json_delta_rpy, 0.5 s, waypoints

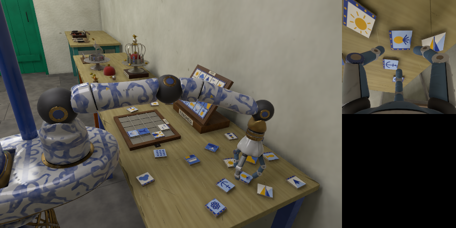R 639 -222 51, -13 -5 -99, -13 -99 7, 71, tips 0 -44 147, 38 22 147, -37 22 146. Base. Camera 91 -673 626, 40 79 -47, 90 -43 4

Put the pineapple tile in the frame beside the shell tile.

{"arm": {"position": {"x": -6.3, "y": -7.7, "z": -26.4}, "grip": 0.51, "index": {"index_x": 0.2, "index_y": 0.0, "index_z": 0.0}, "middle": {"middle_x": -0.3, "middle_y": 0.1, "middle_z": 0.0}}, "base": {"forward": 0.1, "left": 0.0, "turn_left": 0.0}}
